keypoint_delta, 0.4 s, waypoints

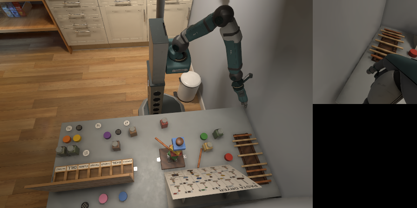R 635 968 623, 46 84 28, 14 24 -96, 72, tips 15 -12 123, 15 106 124, 6 44 74. Base. Camera 1115, 3 86 51, 100 -3 0

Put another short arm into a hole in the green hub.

R498499500502501496500499504t500500500i500500500m500500500 B431500500
